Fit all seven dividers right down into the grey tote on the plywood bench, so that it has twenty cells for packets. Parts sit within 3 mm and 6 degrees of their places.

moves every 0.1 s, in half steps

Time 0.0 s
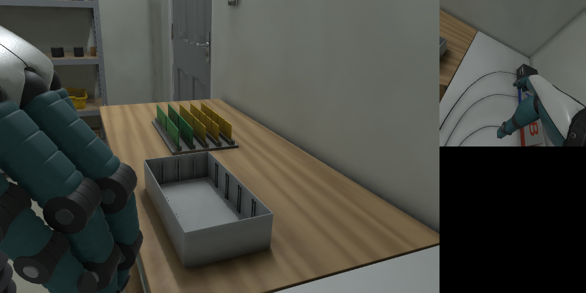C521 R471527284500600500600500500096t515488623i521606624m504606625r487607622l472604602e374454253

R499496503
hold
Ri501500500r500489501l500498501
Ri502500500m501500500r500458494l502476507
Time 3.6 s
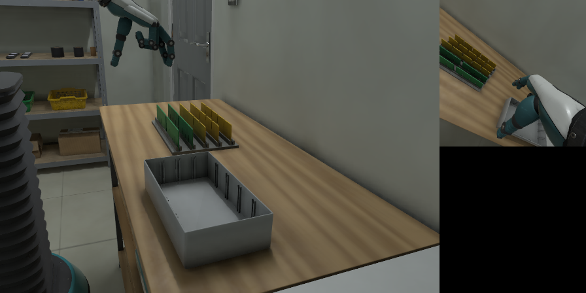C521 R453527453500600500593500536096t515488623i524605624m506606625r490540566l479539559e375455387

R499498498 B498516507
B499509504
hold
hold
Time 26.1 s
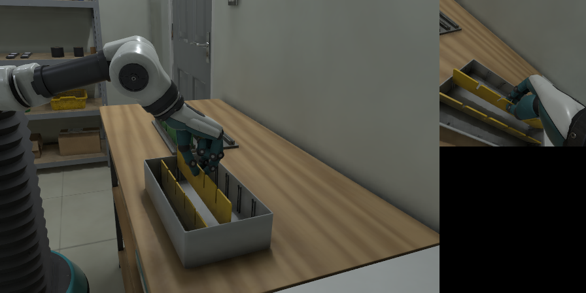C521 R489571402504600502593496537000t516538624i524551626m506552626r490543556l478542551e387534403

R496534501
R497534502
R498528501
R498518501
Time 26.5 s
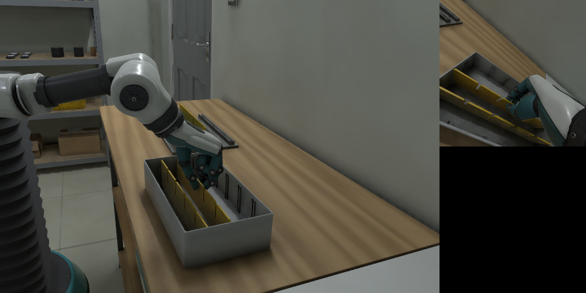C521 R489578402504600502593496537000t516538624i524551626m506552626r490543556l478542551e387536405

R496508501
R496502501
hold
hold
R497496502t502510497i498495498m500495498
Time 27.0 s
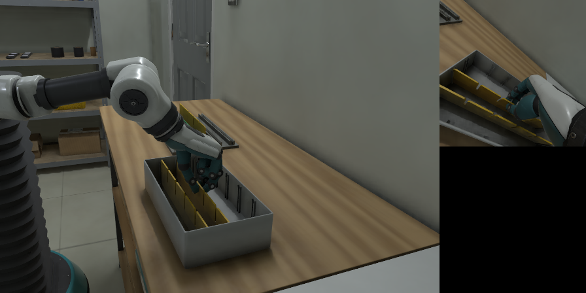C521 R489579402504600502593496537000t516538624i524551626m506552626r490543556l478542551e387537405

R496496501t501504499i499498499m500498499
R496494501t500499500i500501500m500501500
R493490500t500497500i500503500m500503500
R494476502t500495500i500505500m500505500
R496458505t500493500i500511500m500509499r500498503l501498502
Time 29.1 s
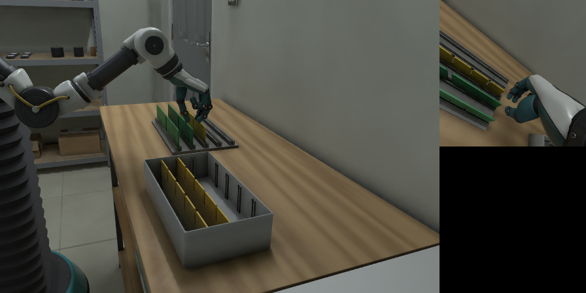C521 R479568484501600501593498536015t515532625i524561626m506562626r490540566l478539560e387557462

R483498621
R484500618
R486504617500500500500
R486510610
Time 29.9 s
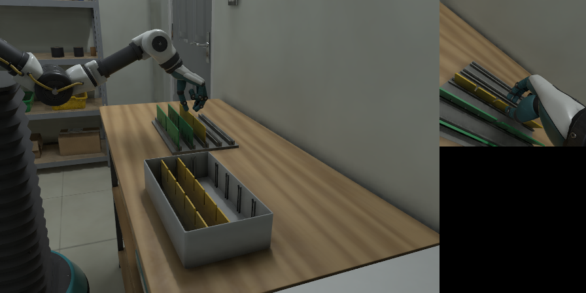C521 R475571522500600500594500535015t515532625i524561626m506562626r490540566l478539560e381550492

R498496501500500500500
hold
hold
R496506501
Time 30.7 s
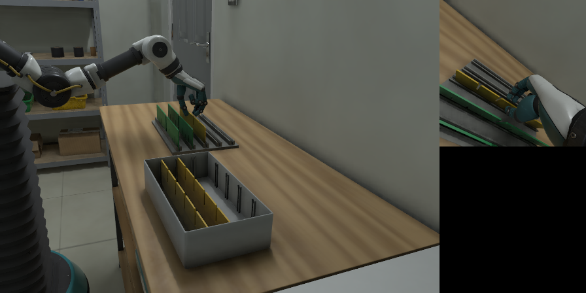C521 R475576522500600500594500535013t515533625i524561626m506561626r490540566l478539560e380551491

R497512499t500506500i500493500m500494500
Rt500505500i500493500m500494500
Rt500505500m500494500
Rt500503499i499497499m500499499
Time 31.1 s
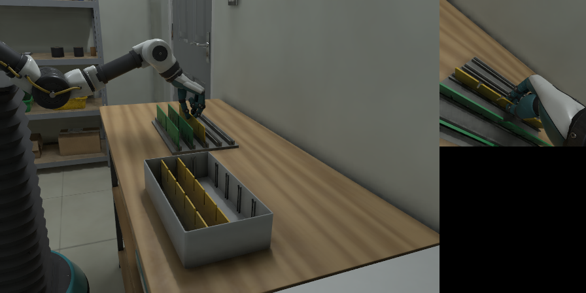C521 R475578522500600500594500535000t515538625i525553627m506554626r490540566l478539560e380552491

Rt500509496i498496497m500498497r500500498l501501498
Rt501514494i498495497m500496496r500500497
R498494501l501501497
R498482501t502513495i498493497m500495498r500500497l501500497
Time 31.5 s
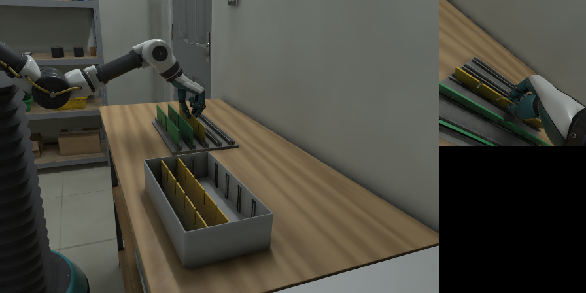C521 R475578522500600500594500535000t515540624i524554626m506554625r490540564l479540557e380552491

R498464501i498492497r500500497
R497442502t501512496l500500498
R497428502r500500497l500500498
R497424502
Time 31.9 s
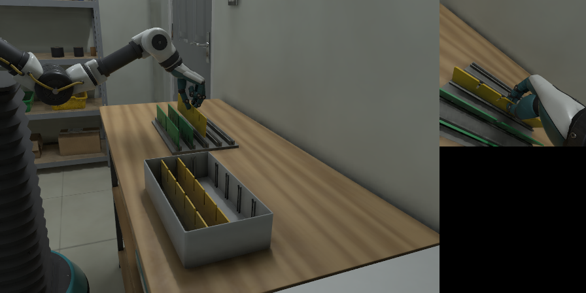C521 R475568522500600500594500535000t515540624i524553626m507554625r490540561l479540555e382549492

R498432501t502512496r500501497l500501498
R498456501
hold
Rm499494497r500501498l500501498
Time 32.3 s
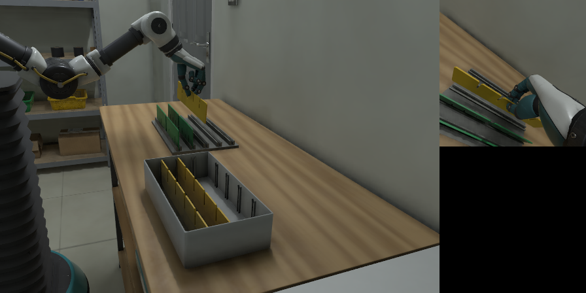C521 R475560522500600500594500535000t515540624i524553626m507554625r490541558l478541553e384546494

hold
hold
R502488470r500501499
R508480440499500498500
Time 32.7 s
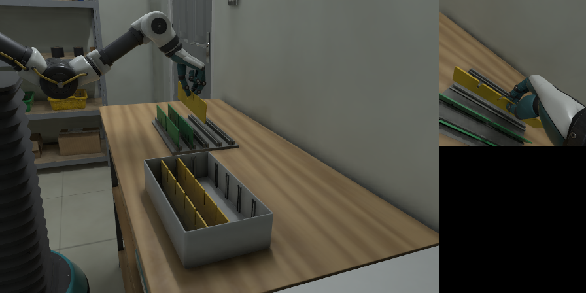C521 R475559521500600500594500535000t515540624i524553626m506554625r490542556l478541551e385546493

R515476406
R518482395499500498500
R519488387498498497500
R518494388
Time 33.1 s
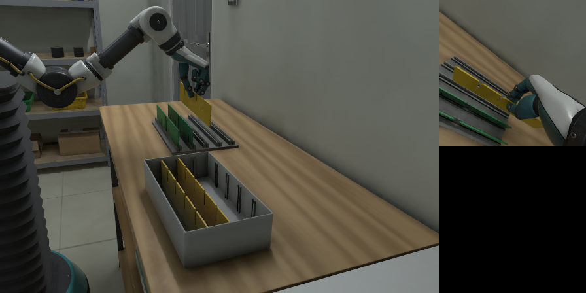C521 R479556500502600499593499536000t515540624i524553626m506554625r490542556l478541551e390549478

R518496388496500498500
R519494387
R519496387498500497500
R519496387
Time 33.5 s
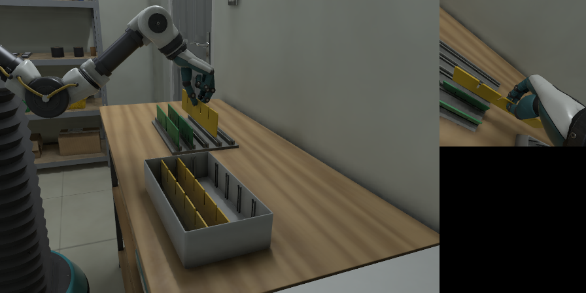C521 R483556477503600497593498536000t515540624i524553626m506554625r490542556l478541551e394551458

R519496387498500497500
R518496385498500497500
R518496385
R518496385498500497500
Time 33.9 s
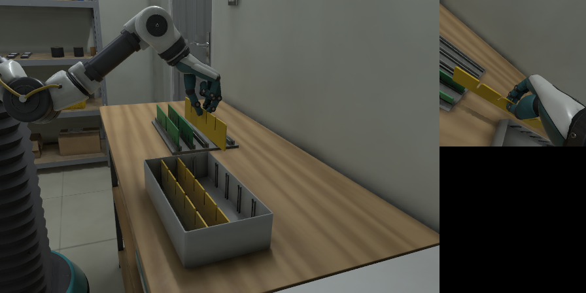C521 R488556453505600496593497536000t515540624i524553626m506554625r490542556l478541551e395548437

R518494385498500497500
R518496388498500497500
R519498387498498497500
R518502388
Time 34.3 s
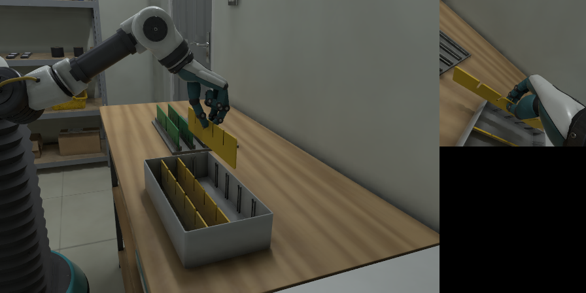C521 R492557430507600495593496537000t515540624i524553626m506554625r490542556l478541551e394541420

R519506390499500496500
R517510398
R511510419
R506506443499500498500
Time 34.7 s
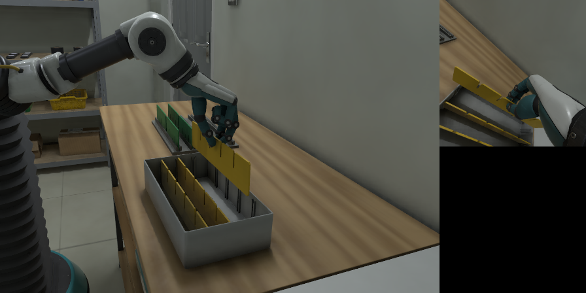C521 R496559409508600495593494537000t515540624i524553626m506554625r490542556l478541551e394534412

R501502473
R499498491
hold
hold
hold
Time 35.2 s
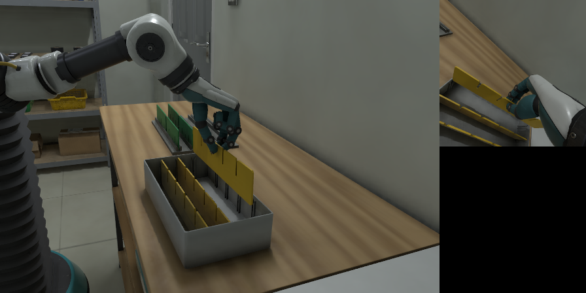C521 R497560405509599495593494537000t515540624i524553626m506554625r490542556l478541551e395532412

R497500502
R498504504500498500500
R498508504
R497508502
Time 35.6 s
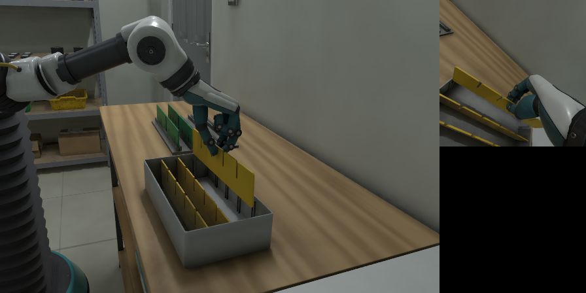C521 R497561406509599495592494538000t515540624i524553626m506554625r490542556l478541551e395533412

R493508504
R494508506
R496508505
R497514502503500501500
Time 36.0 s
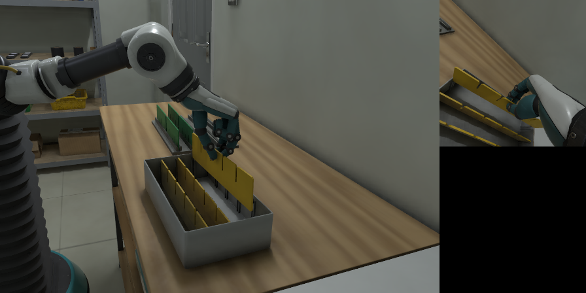C521 R497564406509599495592494538000t515540624i524553626m506554625r490542556l478541551e394534412

R499516498507500503500
R498518497507500503500
R499522498504500502500t503513495m500495498r499501500
R497526499
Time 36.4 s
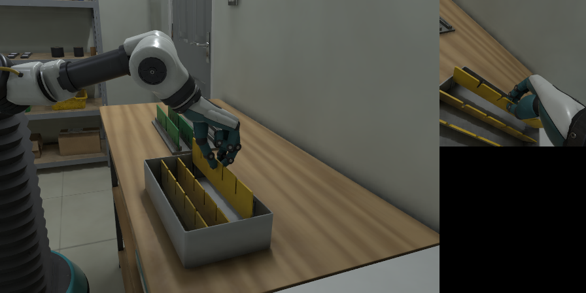C521 R497569405507600498593494538000t515540624i524553626m506554625r490542556l478541551e395534413

R498530501
R496534501
R496532501
R496526501
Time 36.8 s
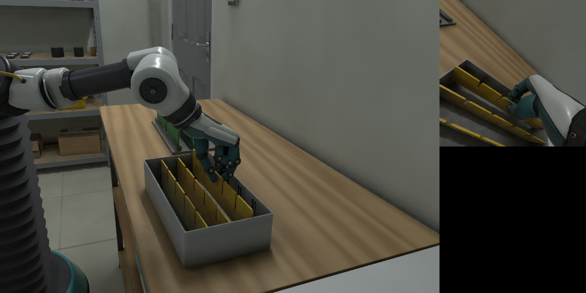C521 R497576405507600498592494538000t515540624i524553626m507554625r490543556l478541551e395535414

R497518502
R497510502
R497502502
hold
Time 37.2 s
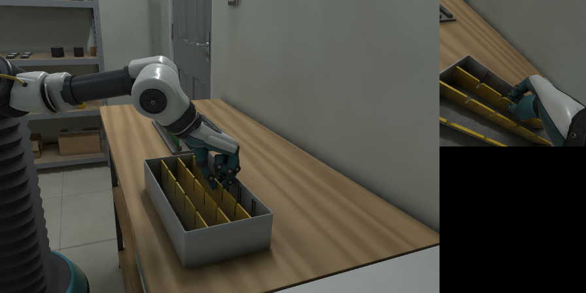C521 R497579405507600498592494538000t515540624i524553626m507554625r490543556l478541551e395536415

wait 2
R496496501t502509497i499495498m499496498
Rt501503499i500498499m500499499
R493494500t500499500i500501500m500501500
R493492500t500497500i500503500m500503500
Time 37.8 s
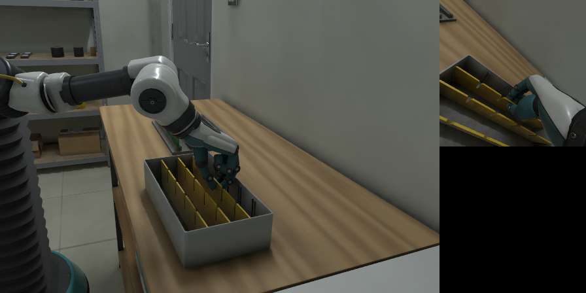C521 R497579405507600498593494538001t515539624i524555626m507555625r490543556l478541551e394536415

R494478502t500495500i499505500m500505500
R496460505t500493500i499508500m500507500r500498503l500500503
R491442523501500502500t500495500i500506500m500505500r501497504l500499503
R486436545i500503500m500502500r500499505l501498506
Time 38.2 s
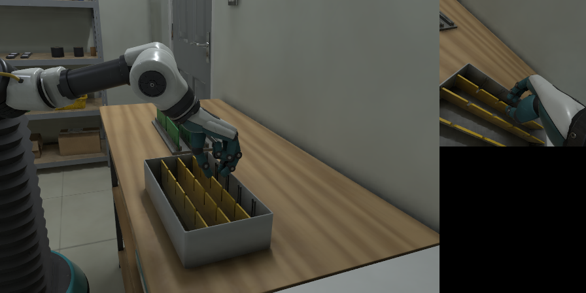C521 R496572408506600499593495538014t515533624i524562626m507562625r490541559l478541553e394536413

R477456575501500502500r500499503l501499504
R471480598501502502500i500499500r500500502l500500503
R468496612r500500502l500500502
R469496613501500502500r500500502
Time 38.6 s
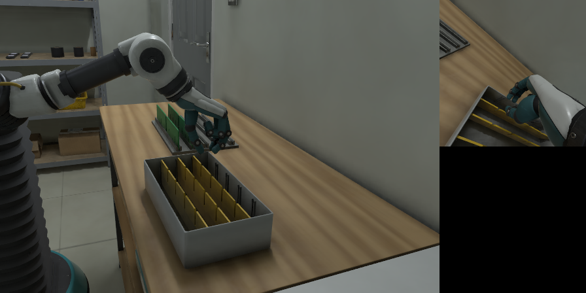C521 R491568427505600499593495537014t515532624i524561626m507561625r490541563l478540558e390542415

R469496613501500504500r500500502
R470498611r500500502l501500501
R471496612r500500502
R469498613501500502500r500500502
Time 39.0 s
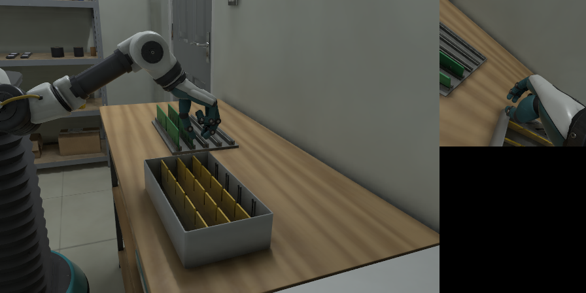C521 R485568450504600499593497536014t515532624i524561626m507561625r490540565l479540559e389551429

R470496611l500499501
R469496613501500502500
R469496613
R470496611499500503500
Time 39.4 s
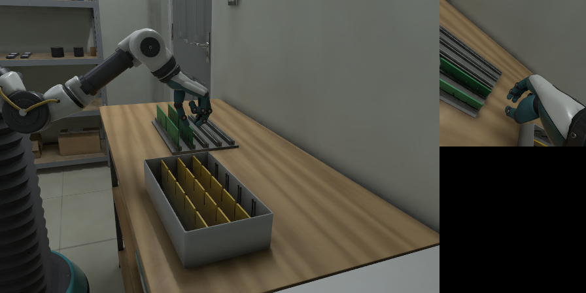C521 R479568473503600500593498536014t515532624i524561626m507561625r490540566l479539560e387557448

R468498612
R468500612499500503500
R470506608
R472510600501502502500
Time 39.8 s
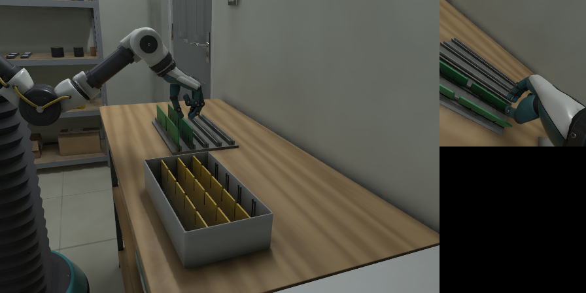C521 R473569495501600500593499536014t515532624i524561626m507561625r490540566l479539560e383559470

R478512579
R484510556501500502500
R491504530
hold
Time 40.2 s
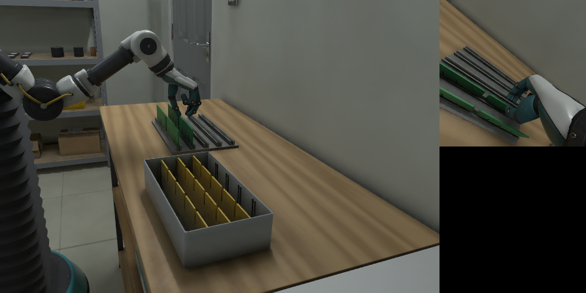C521 R471571505500600500593500536014t515532624i524561626m507561625r490540566l479539560e379558480

hold
hold
R499506498
R499518498
R497524499
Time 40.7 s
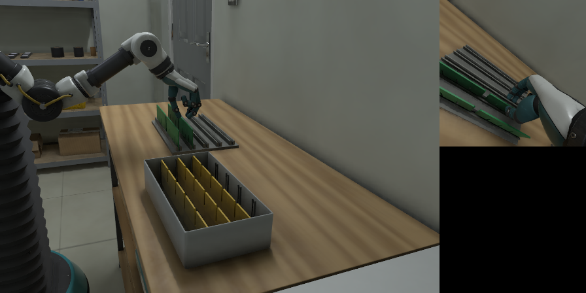C521 R471573504500600500593500536014t515532624i524561626m507561625r490540566l479539560e379558480

R498520501t500504500i500494499m500495500
R498514501
R498512501i500495500m500495500
Rt499503500i500496500m500495500
